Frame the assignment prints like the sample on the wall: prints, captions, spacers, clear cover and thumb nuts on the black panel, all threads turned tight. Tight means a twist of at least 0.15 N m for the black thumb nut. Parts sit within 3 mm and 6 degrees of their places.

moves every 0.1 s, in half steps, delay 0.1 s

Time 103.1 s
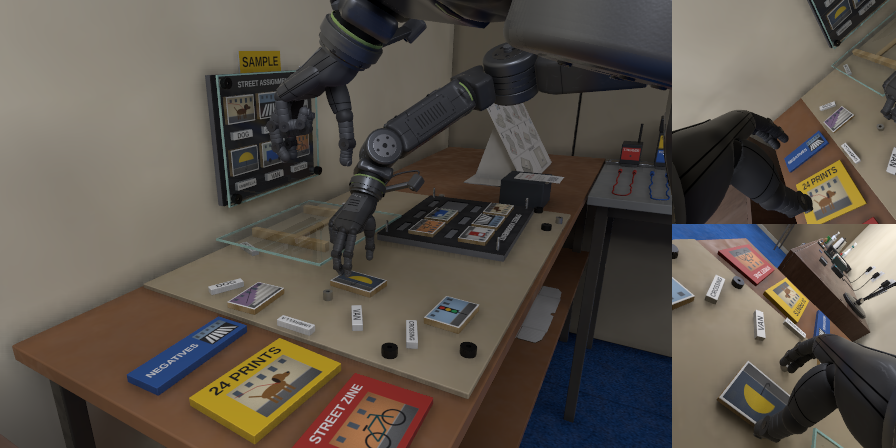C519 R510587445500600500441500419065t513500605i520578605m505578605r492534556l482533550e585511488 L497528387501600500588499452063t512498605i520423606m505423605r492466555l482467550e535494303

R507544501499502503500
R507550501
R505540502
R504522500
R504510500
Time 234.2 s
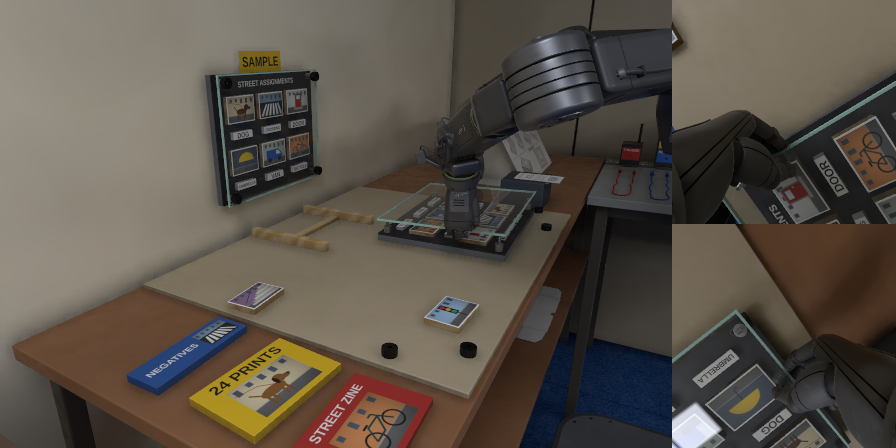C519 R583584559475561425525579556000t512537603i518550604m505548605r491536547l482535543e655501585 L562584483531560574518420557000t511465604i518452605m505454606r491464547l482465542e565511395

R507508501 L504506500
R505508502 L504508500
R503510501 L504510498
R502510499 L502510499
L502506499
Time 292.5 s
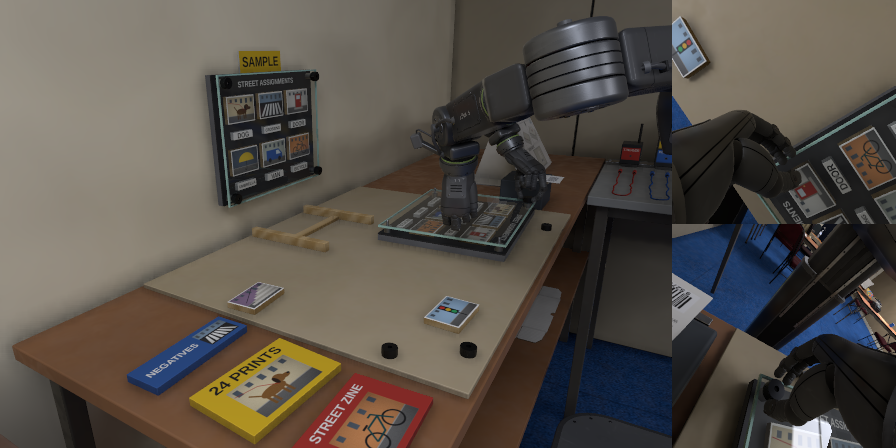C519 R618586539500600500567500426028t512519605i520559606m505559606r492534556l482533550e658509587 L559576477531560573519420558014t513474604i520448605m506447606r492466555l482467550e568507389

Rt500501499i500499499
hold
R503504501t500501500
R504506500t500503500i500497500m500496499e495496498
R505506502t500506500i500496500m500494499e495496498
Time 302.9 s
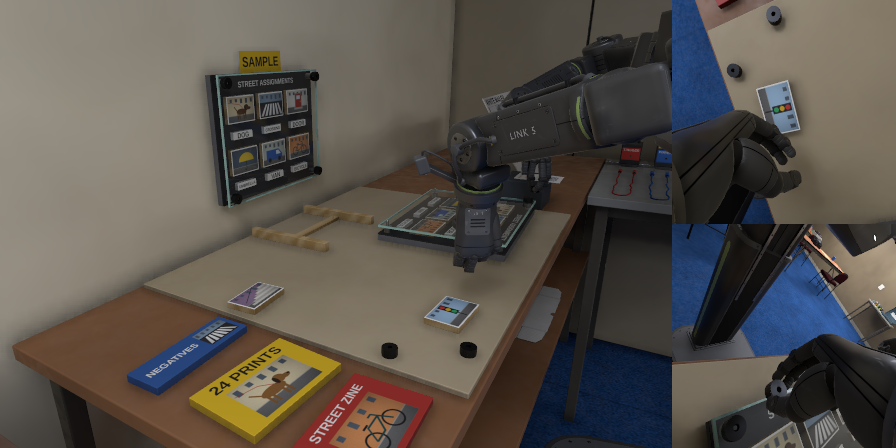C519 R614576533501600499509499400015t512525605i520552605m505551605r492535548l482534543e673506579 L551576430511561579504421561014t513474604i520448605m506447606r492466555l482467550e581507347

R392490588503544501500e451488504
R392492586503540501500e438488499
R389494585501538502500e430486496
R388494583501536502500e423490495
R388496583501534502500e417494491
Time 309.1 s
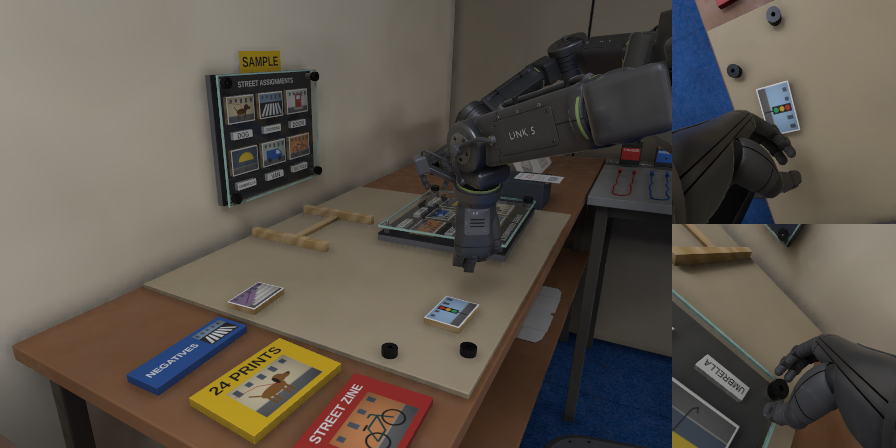C519 R567586568502600500406502533032t512517604i520561605m505563605r491534552l482534546e654506578 L551576430511561579504421561014t513474604i520448605m506447606r492466555l482467550e582507347

R498494505498408505500m500499500r500500502
R498496505500418504500r500500502
R497496503499418503500l500500501
R498496501499406503500l500500501
R499496498499392503500t500502500i500497500m500497500
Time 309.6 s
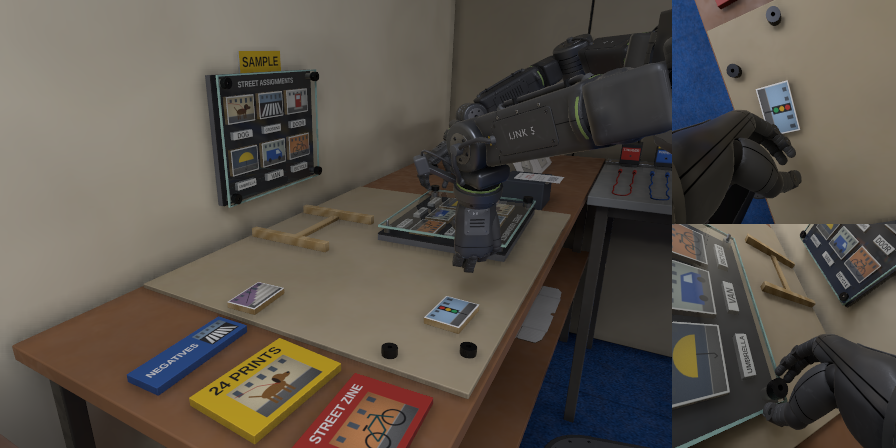C519 R567585570502600501405502470032t512517604i520562605m505562605r491534555l482533549e654509577 L551576430511561579504421561014t513474604i520448605m506447606r492466555l482467550e582507347

R498496496497378503500t501503500i500498500m500498500
R498496495495370504500t501509499i500495499m500496499r500500498l500500499
R499496494496366502500t501500500i500499500m500499500r501500500l501500500e389534458
R499496494496370502500t500506499i500496499m500496499r500500499
R502496495498406501500t500497501i500501501m500500501r500500501l500500501
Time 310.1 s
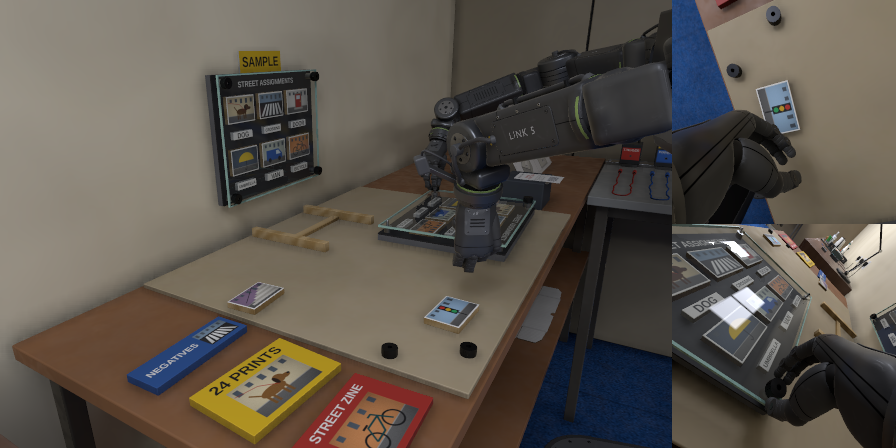C519 R567585570501600500460501408024t513522604i520558605m505558605r492534555l482533549e638516572 L551576430511561579504421561014t513474604i520448605m506447606r492466555l482467550e582507347

R502494495498446501500i500501500
hold
Rm500501500
hold
R500500500
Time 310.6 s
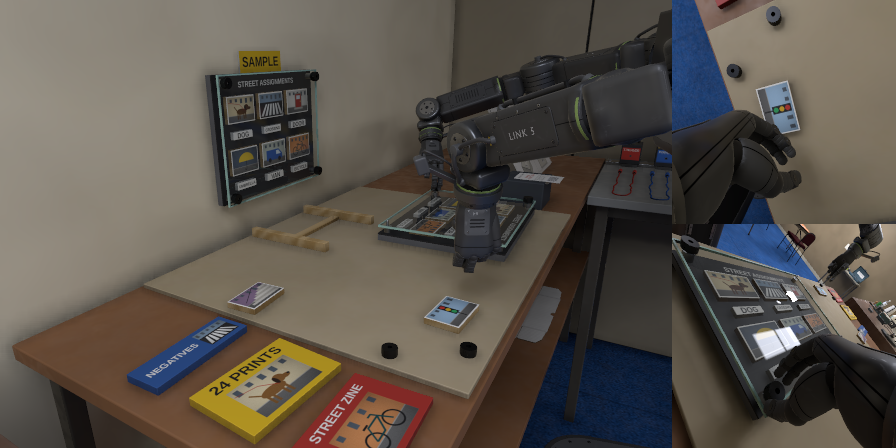C519 R567585569500600499491499400026t513520605i520558605m505558606r492534556l482533550e631518568 L551576430511561579504421561014t513474604i520448605m506447606r492466555l482467550e582507347

hold
hold
hold
R504502500t500506500i500496500m500495500
R504506500
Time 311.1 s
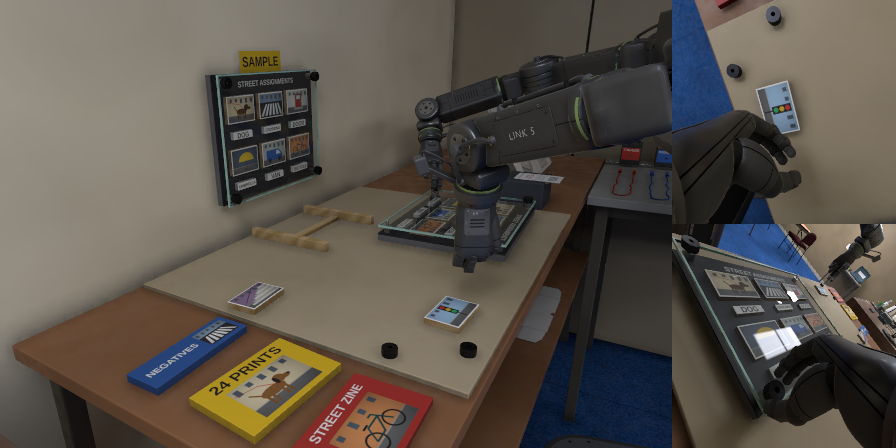C519 R567585569500600499492499400024t513521605i520558605m505558605r492534556l482533550e631518568 L551576430511561579504421561014t513474604i520448605m506447606r492466555l482467550e582507347

Rt500506500i500496500m500495500
R502504499502508499500t500502499i500501500m500499499
R502502499502542499500t500507498i500499500m500498499r500500499l500500499e535490519
R504500498502582499500t500511496i499496499m500496498r500500497l501500498
R504498498501614502500t501513496m500495498
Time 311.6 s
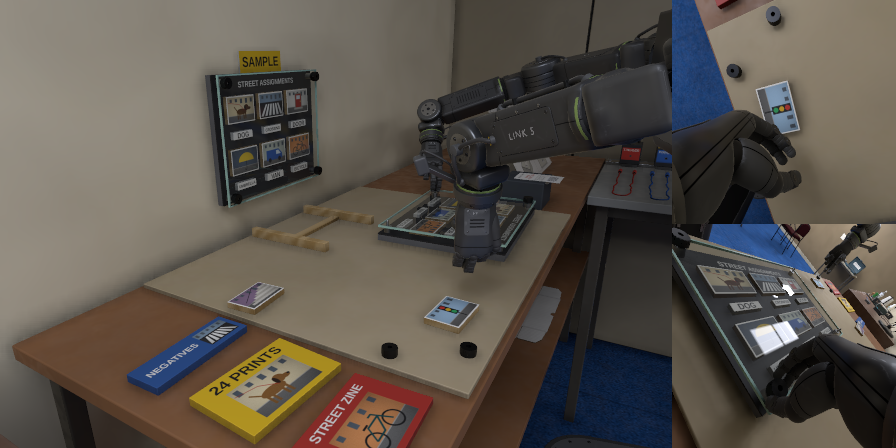C519 R567586570501600501473501404016t512526604i520554605m505554605r492534555l482533549e636517571 L550576430512561579504421561014t513474604i520448605m506447606r492466555l482467550e582507347

R504496498499628503500t502513496i499495498m500494497l501500498e607468542
R504496498499630503500t503514496i499494498m500493497r500500498l501500498
R504498498499626503500t503515495i499493498m500492497r500500498
R503496497497614503500r500500498l500500498
R502496495498598505500t502514495i499492498r500500498l500500498
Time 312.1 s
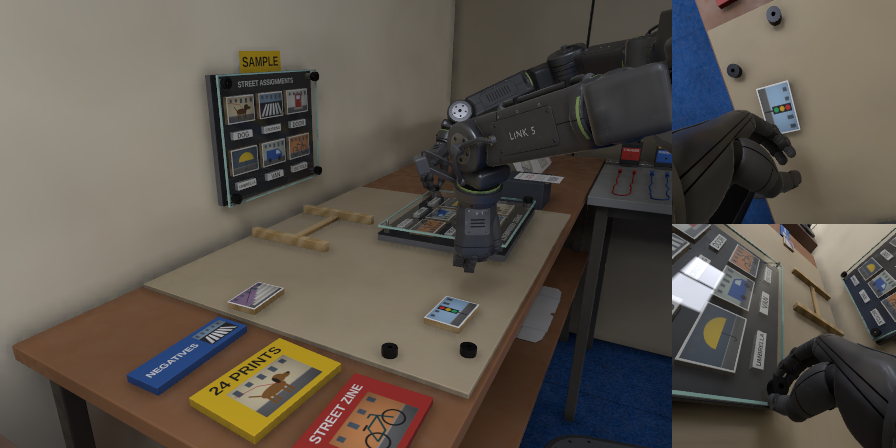C519 R567586570502600502409503458014t513528604i520555605m506554605r492534551l483533546e653510577 L551576430511561579504421561014t513474604i520448605m506447606r492466555l482467550e582507347

R502496495498586505500r500500498
R502496495497580503500
R502498495499588503500t503513496r500501498l500501498
R500498496499602503500
R501496497502618504500
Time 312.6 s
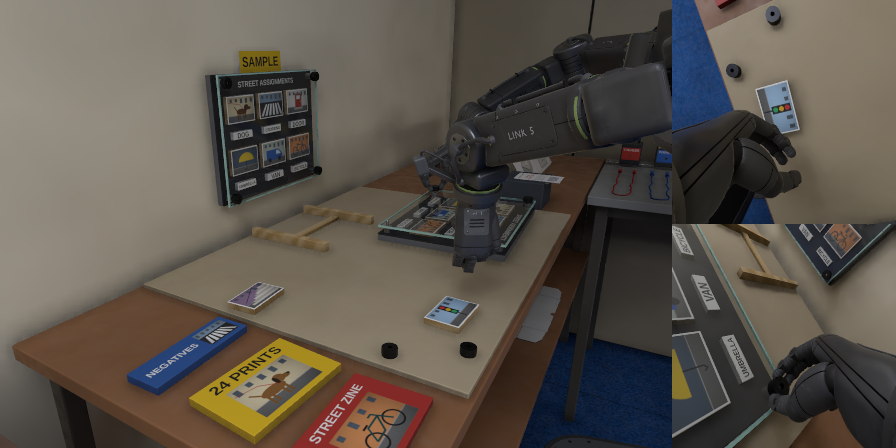C519 R568586569502600499402502519014t511528604i521554605m506555605r492534548l482534544e655507578 L551576430511561579504421561014t513474604i520448605m506447606r492466555l482467550e582507347

R499496498502628504500
R499496498502634504500t505513496i498492497m499490496r500501499l500501499e428520482
R499496498503636503500e407508474
R499496498503636501500e392494465
R501496497502630499500t503511497i499494499m500494498e384472456
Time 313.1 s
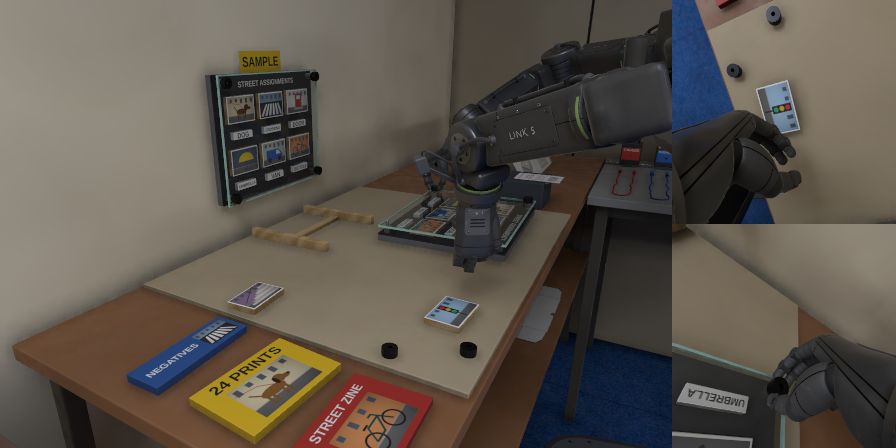C519 R567586569500600499454501589014t513527604i520554605m505553604r492535547l482535543e643510574 L551576430511561579504421561014t513474604i520448605m506447606r492466555l482467550e582507347

R501494497504594498500t500504499i500498500m500499500e405466459
R502492499504548498500t499500500i500501500m500501500
R503492501504482498500t500499500i500501500m500502500e499476498
R503492501502426499500t501498500i500502500m500502500e544478520
R504494500499388498500t501498500i500503500m500502500e582496536
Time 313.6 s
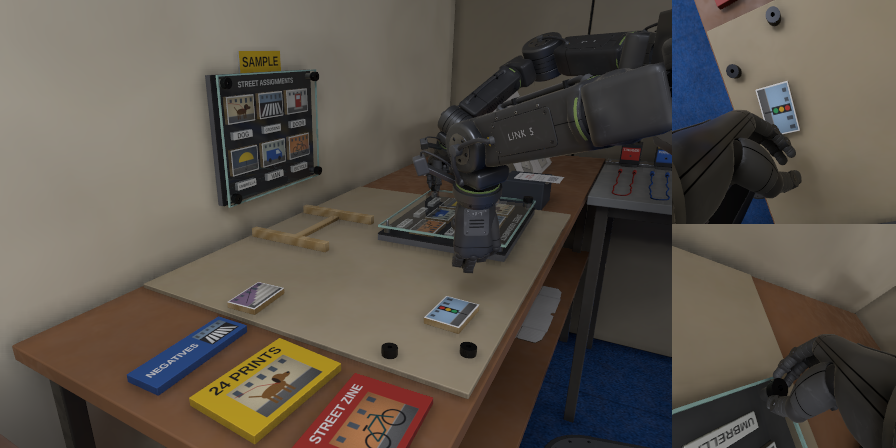C519 R567586569500600500476500597018t513525604i520556605m505556605r492535547l482535543e635504571 L550576430511561579504420561014t513474604i520448605m506447606r492466555l482467550e582507347

R504496500499372498500t500494500i500506500m500505500r500500501l500500501
R504496500500366500500t500493500l500499503e602518533 Le499502503
R503496501501366502500t500494500m500504500r500499505l500498505
R504498500501370502500r500499504l500499503e571510516
R503498501499378503500
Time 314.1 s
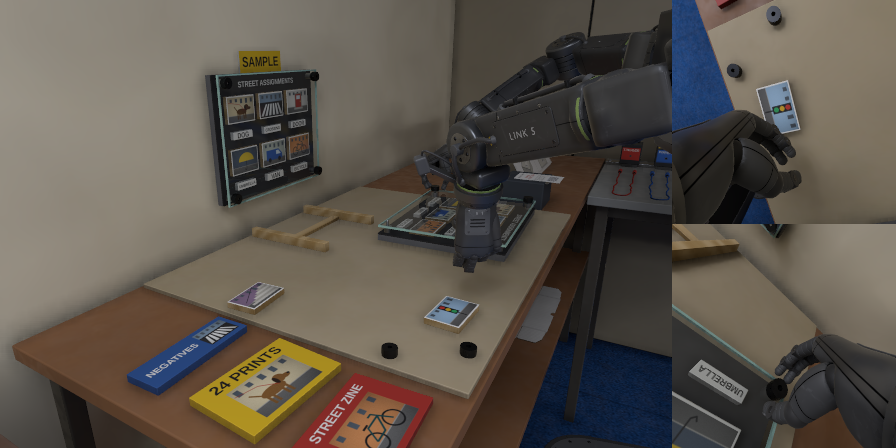C519 R567586569502600500409502541031t513517604i520561605m505561605r492534551l482533547e653506577 L551576430511561579504421561014t513474604i520448605m506447606r492466555l482467550e582507347

R501496502500394504500r500500502l500500501e523506503
R498492505500408504500
R498494505500418504500l500500501
R497494503499418503500r500499503l501500503
R498496501499406503500
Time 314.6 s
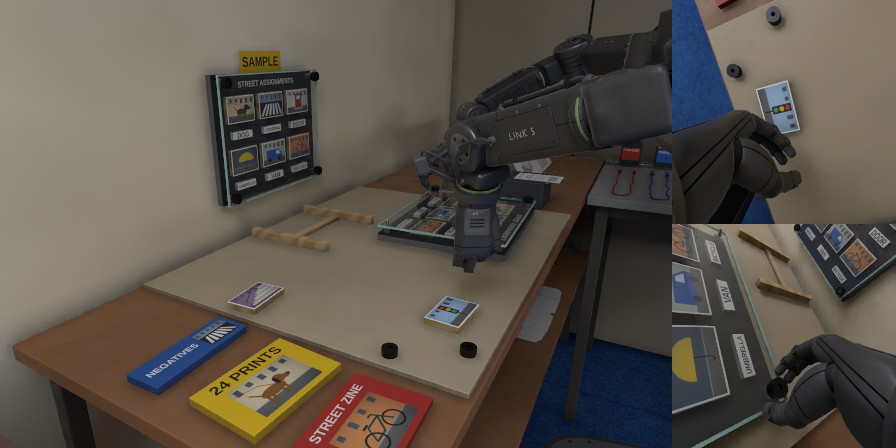C519 R568585570502600501403502476032t513517604i520561605m505561605r492534554l482533548e655507578 L551576430511561579504421561014t513474604i520448605m506447606r492466555l482467550e582508347

R499496498497392503500t500503500i500498500m501497500
R498496496497378503500t500504500i499499500m500498500
R498496495495368504500t500510499i499496500m500496499r500501498l500500498
R499496494497364503500t500501500i500499500m500499500r499500500l500499500e387532459
R499496494496370502500t500507498i500496499m500496499r500500499l500500499
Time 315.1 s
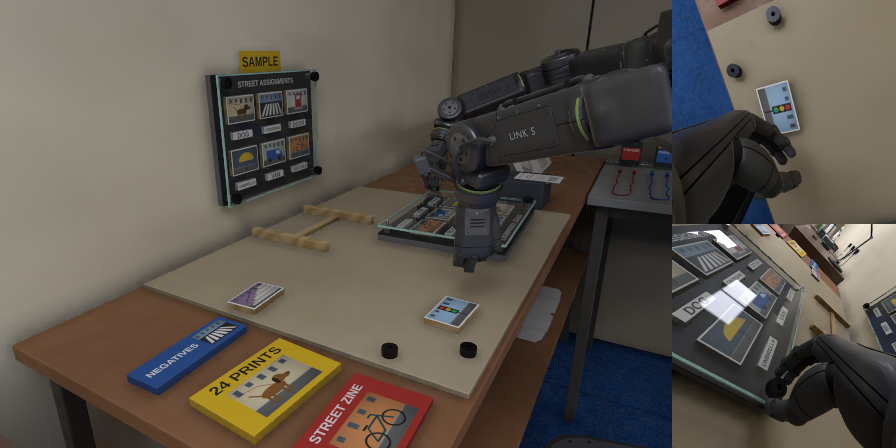C519 R567585570501600501452501412022t513524604i520559605m505558605r492534555l482533549e642515574 L551576430511561579504421561014t513474604i520448605m506447606r492466555l482467550e582508347

R500496496498406501500t500496500i501500500m500501500r500500501l500500501
hold
Ri500501501m500502501
Rt500498501
hold
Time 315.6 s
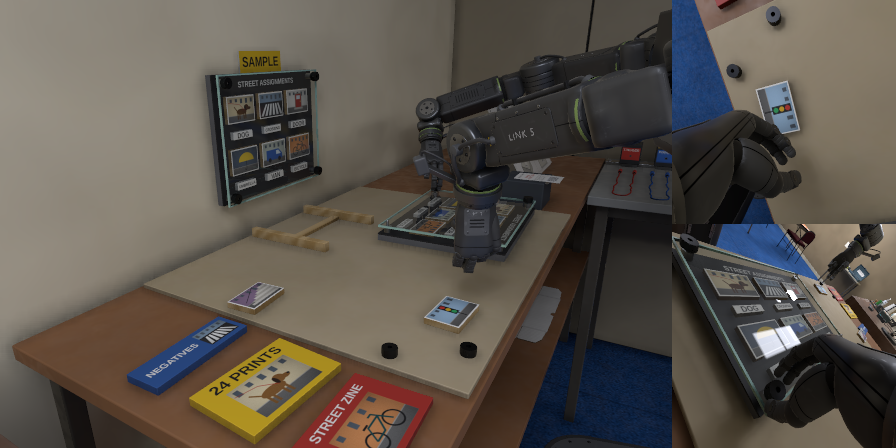C519 R567585569500600500491500400026t513520604i520558606m505559605r492534556l482533550e631518568 L551576430511561579504421561014t513474604i520448605m506447606r492466555l482467550e582508347

R502498499
R501500497t500505500i500494500m500495500
R502504499t500506500
R504506498500498500500t500506500m500494500
Rt500503499i500498499m500499499
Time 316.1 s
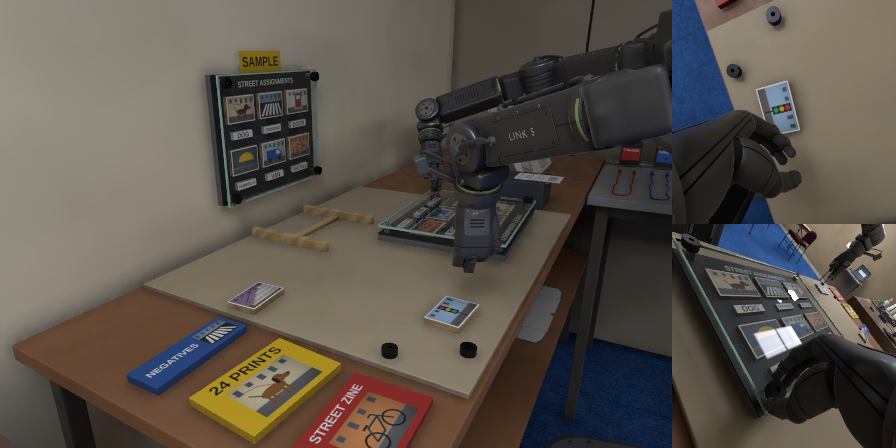C519 R567586569500600500491500400018t513524605i520554606m505554605r492534556l482533550e631518568 L551576430511561579504421561014t513474604i520448605m506447606r492466555l482467550e582508347

R502502499500522500500t501509497i499495498m500497498r500500498l500500499
R502500499500562500500t502516495i499492497m500495497l500500498
R504500500501600502500t502517494m500493497r500500497l501500498e595478545
R504498500501622502500i499491498l501500498
R504498500501630502500t503516495i498491497r500500498l501500498
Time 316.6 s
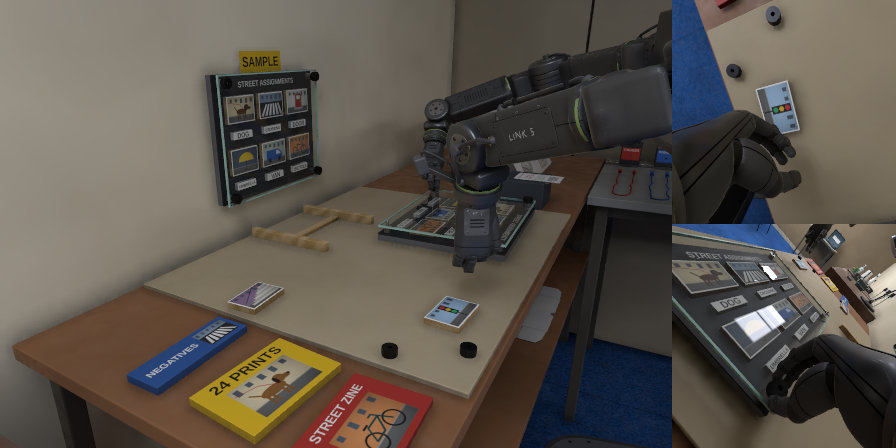C519 R567586570501600501450502413014t512526604i521553605m505553604r492534553l483533548e643515574 L551576430511561579504421561014t513474604i520448605m506447606r492466555l482467550e582508347

R504498498498630501500r500500498l500500498e582460527
R504498498499622503500i498490497r500500498l500500498
R504498498497606503500
R503498497498590505500m499493498r500500498l500500498e524474505
R503498497497580503500
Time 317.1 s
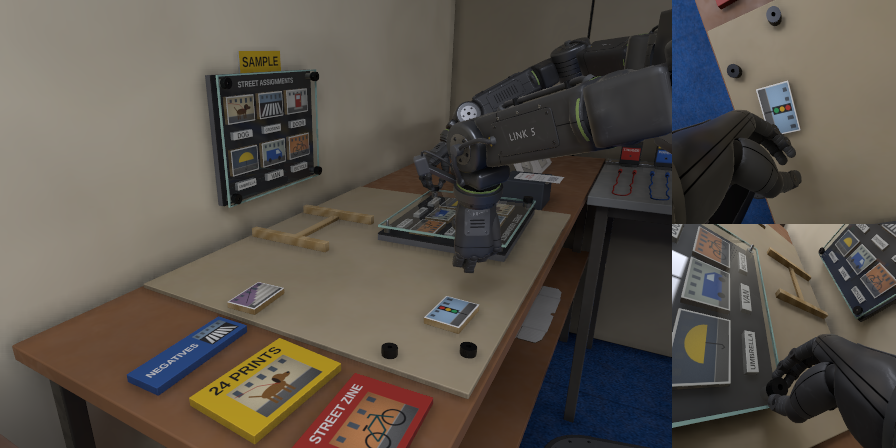C519 R567586570502600501403502477014t512527604i521553605m505553604r492533550l482533545e655507578 L551576430511561579504421561014t513474604i520448605m506447606r492466555l482467550e582508347

R505500496499584503500
R503500497501594502500t504514495m500492497r499501498l500501499
R501498497503610501500
R502498499503622503500
R502498499503632503500e439520486
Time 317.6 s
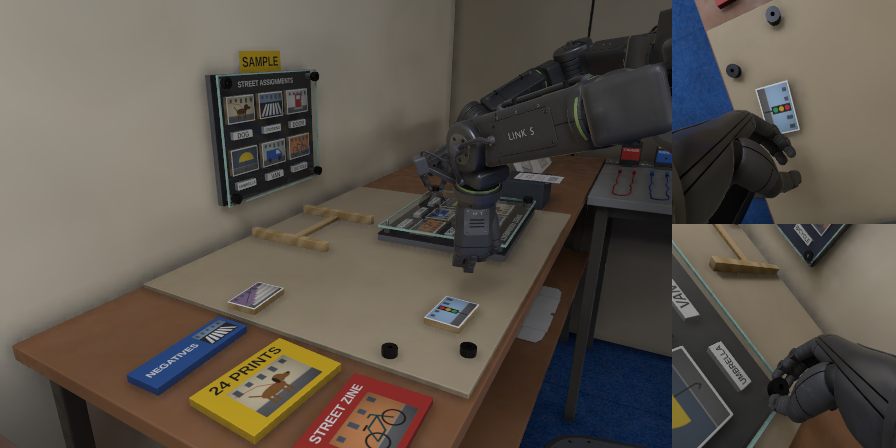C519 R567586569502600499409502542014t511527604i521554606m505554605r491534548l482534544e654509578 L551576430511561579504421561014t513474604i520448605m506447606r492466555l482467550e582507347

R502498499503636503500e416508479
R502498499503636501500t505513496i497488496r500501499l500501499e399498471
R501498497503636501500e383484458 Le495494504
R501498497504614498500t502507498i499494498m500496498e390468455
R501494497504574498500t499501500i501500500m500501500r500499501l500499501
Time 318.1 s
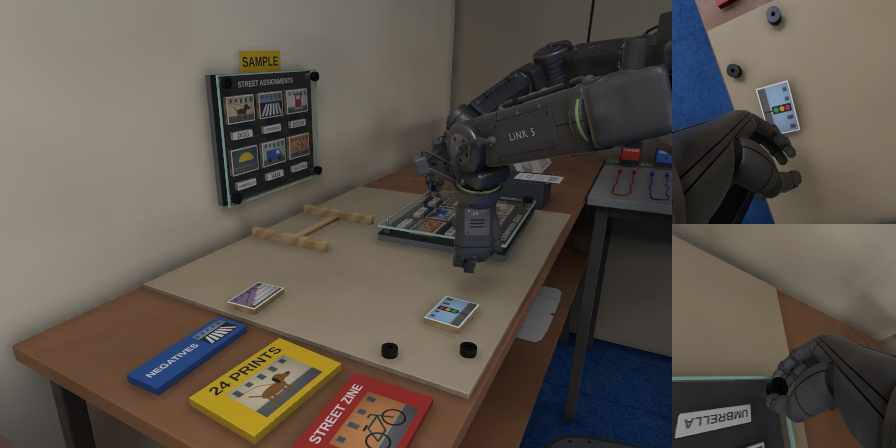C519 R567586569499600498479502598014t513527604i520554606m505552604r491535547l482535543e636508572 L551576430511561579504421561014t513474604i520448605m506447606r492466555l482467550e582507347

R502494499504514498500t499500500i501501500m500502500l500499501e468470488
R503492501504450498500t499499500i500502500m500502500
R504492500502404499500t500498500i500502500m500502500
R504494500500378500500t500497500i500502500m500503500e594504539
R503496501500368500500t500493500i500506500m500506500r500500502l501499502
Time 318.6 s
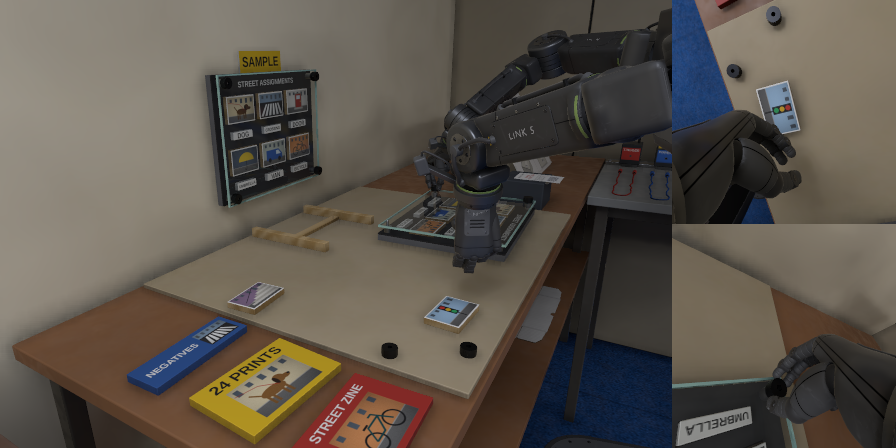C519 R567585569500600499452501588020t512524604i521557606m505557605r492534548l481534544e640504574 L551576430511561579504421561014t513474604i520448605m506447606r492466555l482467550e582507347

R503498501500366500500i499505500r500501504l501499503
R503498501501368502500t501495500r500500504e576506518
R503498501501372502500e558508511
R502496504500384504500r500500502l500500501
R500494504500402504500r500500502l500500501e516506502
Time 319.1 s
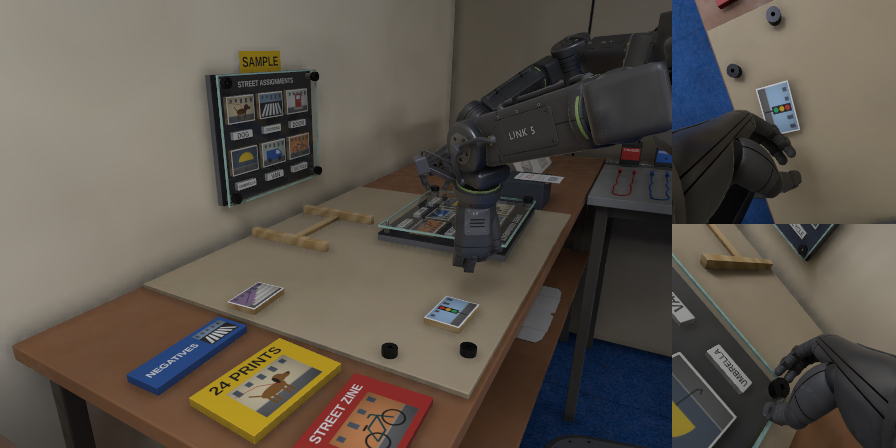C519 R568586568503600499401503517031t513518604i520562606m505562605r492534552l482533547e655506578 L551576430511561579504421561014t513474604i520448605m506447606r492466555l482467550e582507347

R498494505501414506500l500500501
R498496505500420504500r500500502l500500501
R499496503499414503500l500500501
R500496500499398503500l500500501
R498496496497384503500i500498499r500500501l501500502
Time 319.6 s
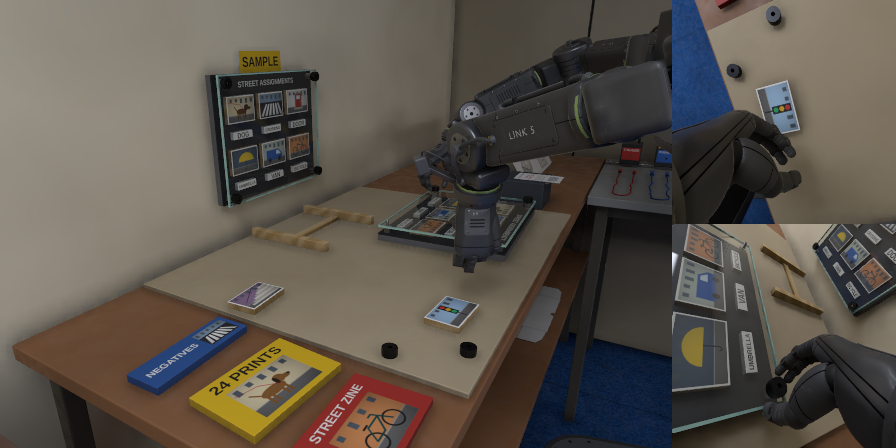C519 R568586570502600501410503457032t513517604i520562606m505562605r492534555l482533549e654510577 L551576430511561579504421561014t513474604i520448605m506447606r492466555l482467550e581507347

R498496495497372503500t500505499i500496499m500498500r500499500l501500501
R498496495497366503500t500502501i500497500e394536464
R499496494496364502500t500503500i500499500m500499500
R500496496496386502500t501509498i499496499m500496499r500501498l500500499
R500496496498428501500t499500500i500501500m500499500r500501500l500500501
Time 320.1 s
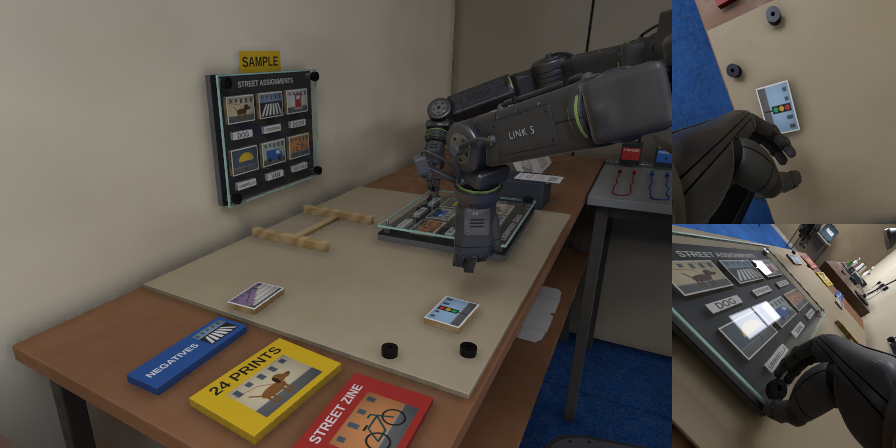C519 R567585570500600500477500403024t513522604i520558605m505559605r492533555l482533549e635517571 L551576430511561579504421561014t513474604i520448605m506447606r492466555l482467550e581507347

R503496497t500498501i500501501l500500501
Rt499496501
R504498500502496499500r500500501
hold
hold
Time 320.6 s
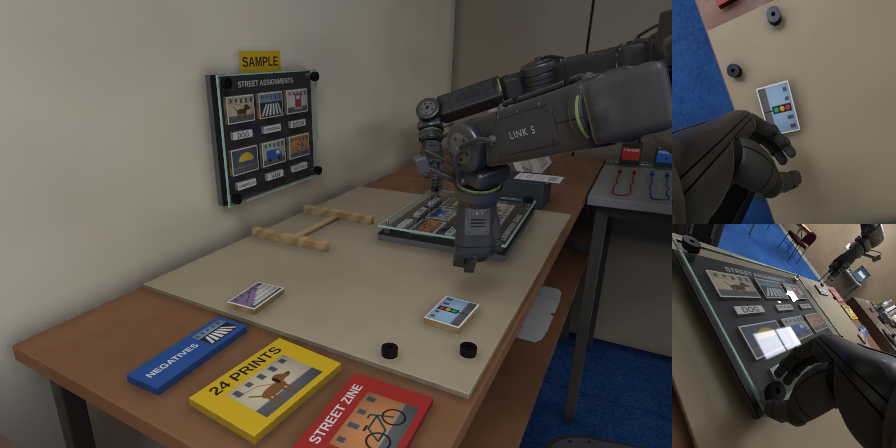C519 R567585569500600500492500400026t513520605i520559606m505559605r492534555l482533550e631518568 L551576430511561579504421561014t513474604i520448605m506447606r492466555l482467550e582507347

R502504499t500504500i500495500m500498501
R502506499t500506500i500493500m500496501
R502506499i500494499m500496500
R502502499500506500500t500502500
R502500499502542499500t500505499i500497499m500498499r500500499l500500499e535488519
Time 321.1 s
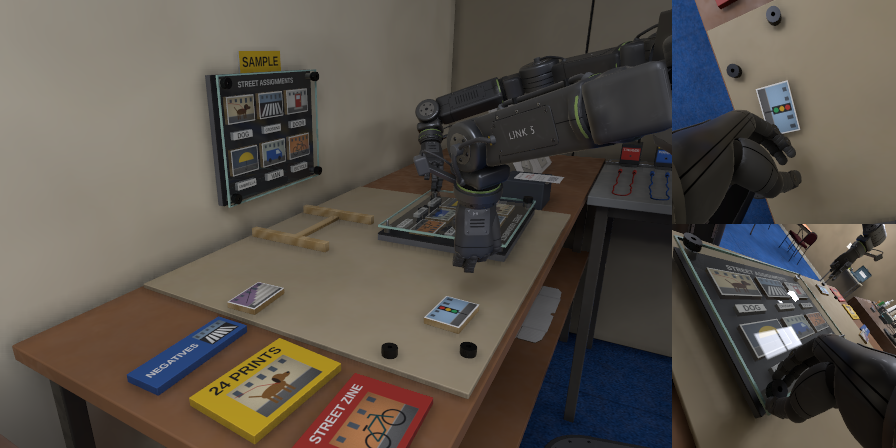C519 R567586569500600500491500400018t513523605i520553605m505555605r492534556l482533550e631518568 L551576430511561579504421561014t513474604i520448605m506447606r492466555l482467550e582507347

R502500499502582499500t501510497i499495498m500497498r500500497l500500498
R503500501500614500500
R504498500499628503500t501511497i499493499m500495499l501500498e607468542
R504498500499630503500t502512497i499492499m500495499r500500498l501501498
R504498498499628503500t502513496i498490497m500493498r500500498
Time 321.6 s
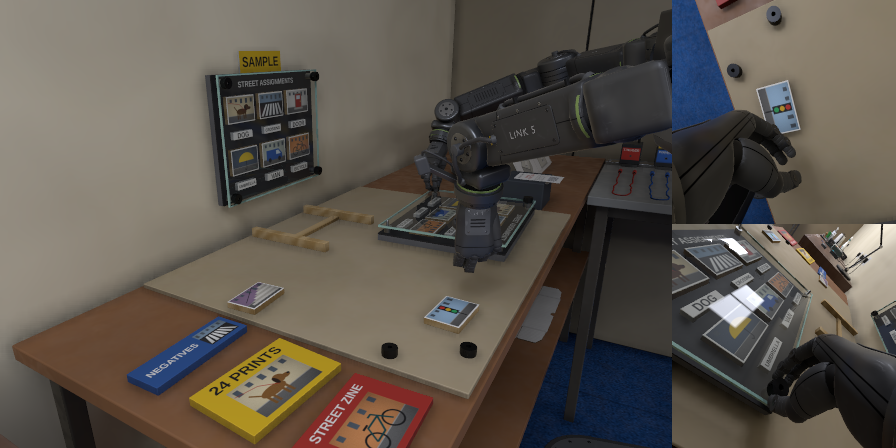C519 R567586570502600501428502430014t512527604i521553606m505554605r492534552l483533548e648513576 L551576430511561579504421561014t513474604i520448605m506447606r492466555l482467550e581507347

R502498499499614503500t503514495i498489496m500492497r500500498l500500498
R501498497498598505500r500500498l500500498
R503498497498584505500t503513496i498491497m500493497r500500498
R503498497499580503500r500500498l500500498
R503498497498588501500
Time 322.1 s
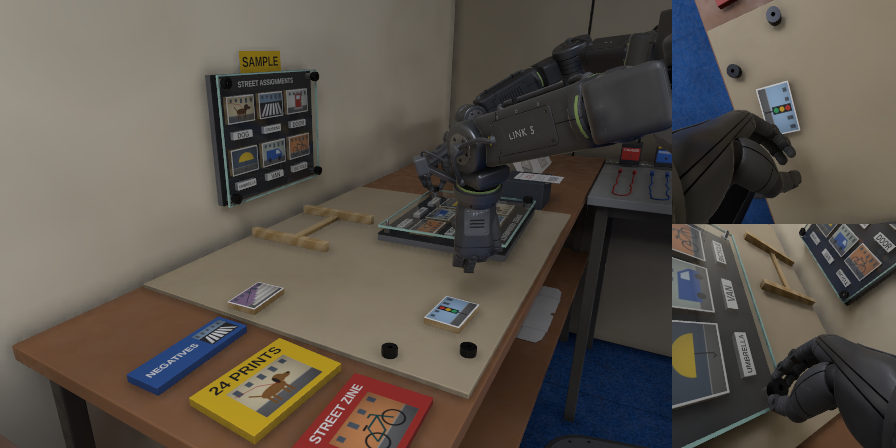C519 R567586569501600500400501493014t512527604i520552605m505554605r492534549l482534545e655506578 L551576430511561579504421561014t513474604i520448605m506447606r492466555l482467550e581507347

R504498498501602502500
R502498499502616504500i498490497m500492497r500501499l500501499
R500496500503628503500
R500498500503634503500e431520483
R502498499503636501500e410512475
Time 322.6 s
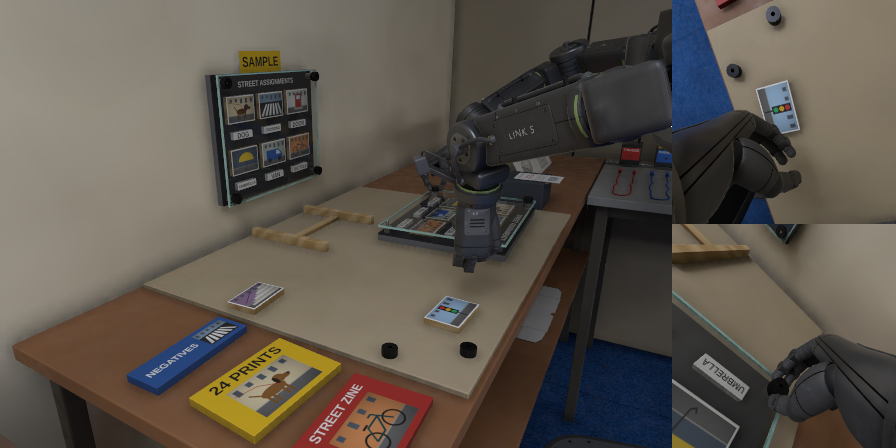C519 R567586569501600499424502565014t512527604i520552606m505554605r492535548l482535543e650510577 L551576430511561579504421561014t513474604i520448605m506447606r492466555l482467550e581507347

R502498499503638501500t504513496r499501499l500501499e394500464
R504498498502630499500t503509497i498493498m500494498e386476455 Le498506501
R504496498504596498500t501504499i500498499m500498499r500500499l500499500e406464461
R504494498504548498500t499500500i500501500m500501500r501499501l500499501
R504492500504482498500t499499500i500501500m500502500e497476499
